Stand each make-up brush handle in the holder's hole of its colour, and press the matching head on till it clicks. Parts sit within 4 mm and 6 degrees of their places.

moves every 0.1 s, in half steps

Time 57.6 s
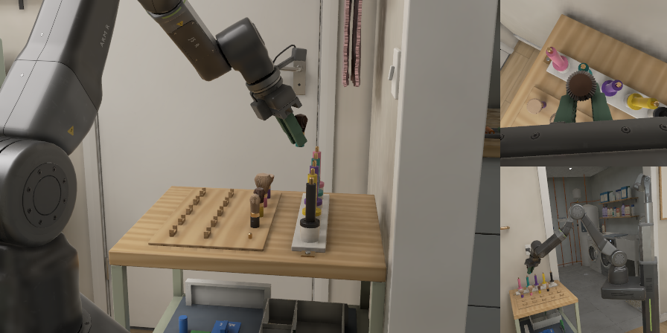C515 R526568550548585521541500409017e457465475

hold
hold
R514498504
R531502510501500498500
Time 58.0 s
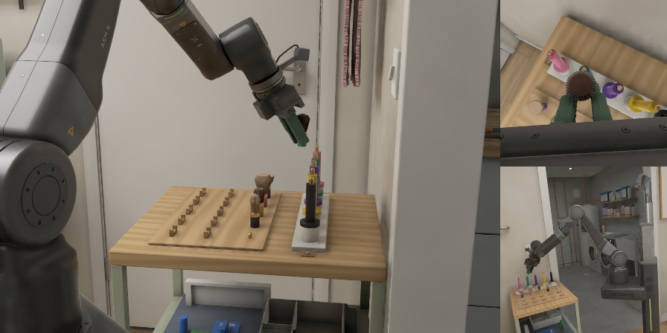C515 R528568551547585522541500409017e458466475

R541510514
R539518512
R525518506
R507518500
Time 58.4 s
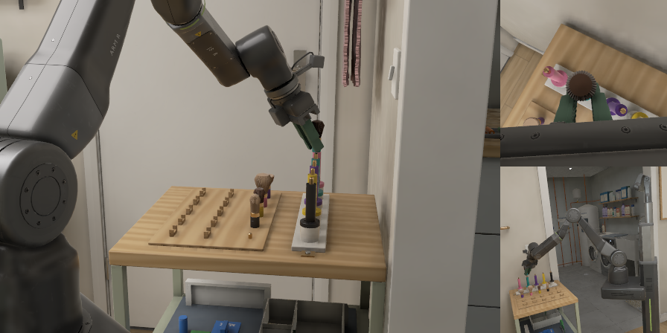C515 R535572554548585522541500409017e462470479

R499518497
R498520499
R501520498
R501518498499500502500
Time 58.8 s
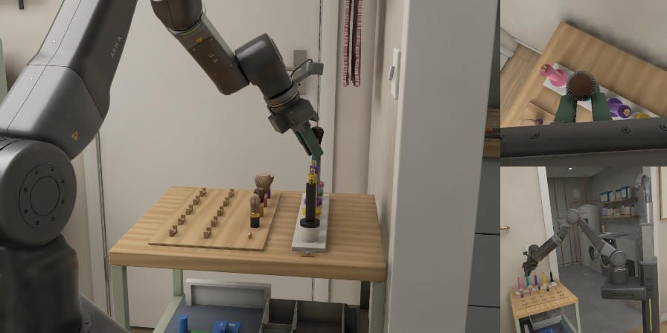C515 R535575554548585522541500409017e463472480

R501514498
R499512497
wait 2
R502514497
R502516497
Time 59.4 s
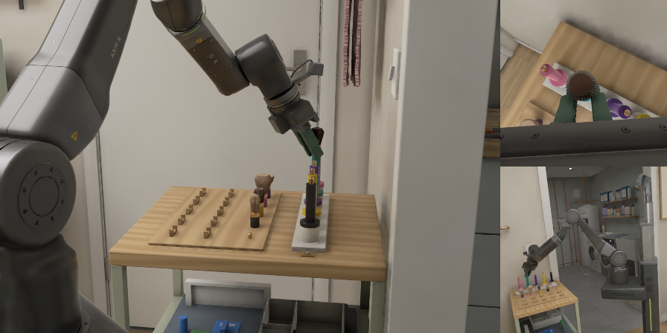C515 R535575554548585522542500409017e464472481

R499508497
R498500496500500500521
R499498497
hold
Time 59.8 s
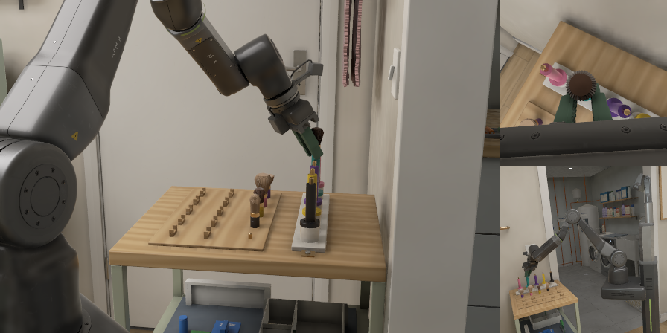C515 R534575554548585522542500409024e463472480

hold
hold
hold
hold
hold
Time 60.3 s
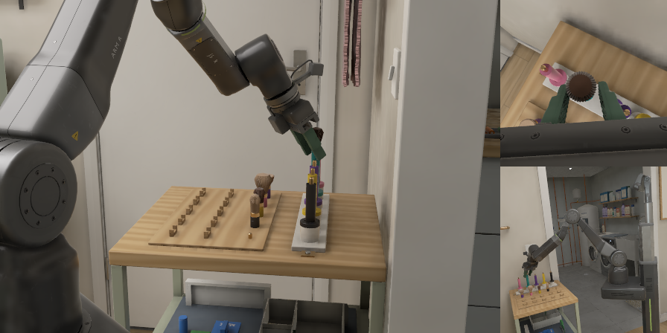C515 R534575554548585522542500409038e463472480

hold
hold
R499498497
R493494493500502500500
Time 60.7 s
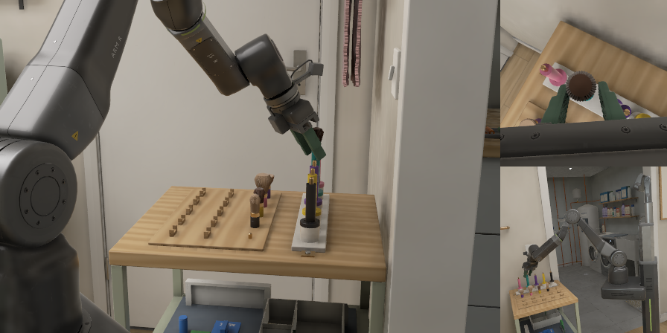C515 R534575554548585522542500409038e463472480

R481484488
R457478485500504500500
R428476486498510499500
R411488497499518497500
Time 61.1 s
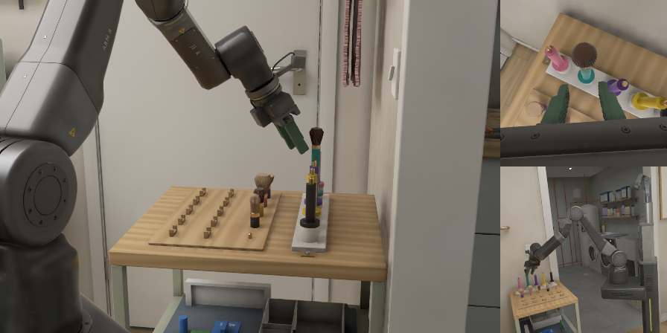C515 R523571551550585519536499407038e458467477

R406512508502526497500
R408538516501528498500
R412552516499528497500
R419558513499528497500
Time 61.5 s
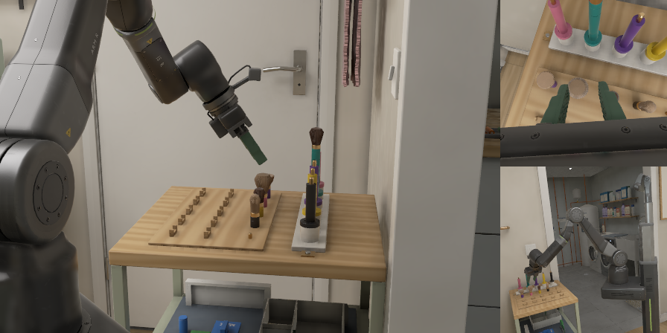C515 R504580555555583509517499401038e448470484

R427558511501526498500
R445546509501520498500
R467528503501512498500
R484512499
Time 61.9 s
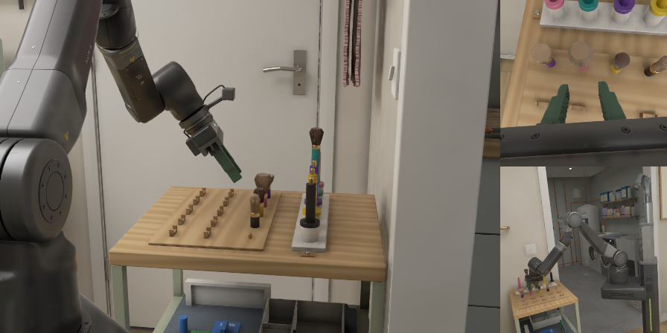C515 R494588557557582502504500400038e442477492

R495502497502502501500
R499500497
hold
hold
R513510498
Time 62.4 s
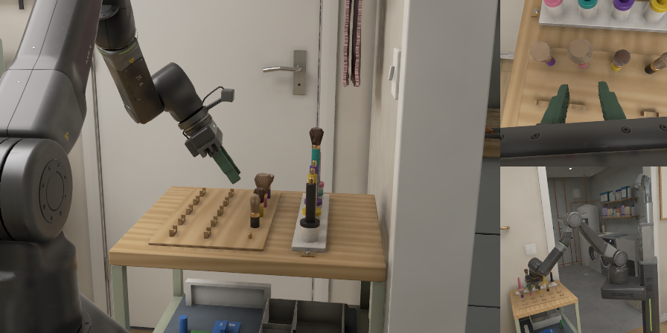C515 R494589557556583502504500400038e442477492

R526524500
R544542501
R553550502500500500500
R545544500
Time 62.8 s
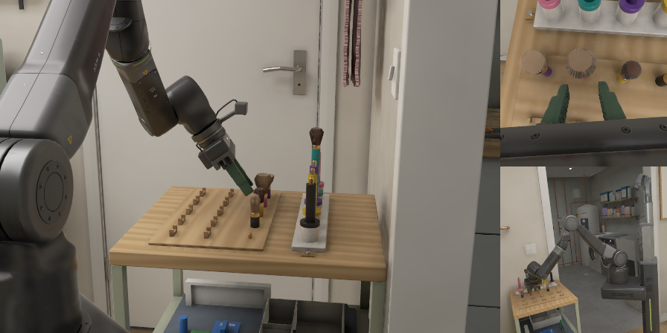C515 R502597557556583502503500400038e447483497

R532530498
R520518498
R514512499
R507506500
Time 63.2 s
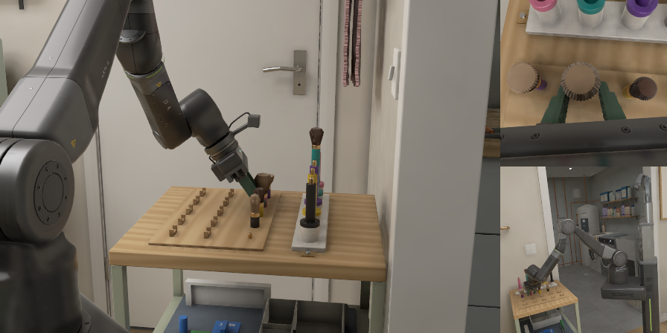C515 R507602558556583502504500400038e451487499

hold
hold
R499496497500500500462
hold
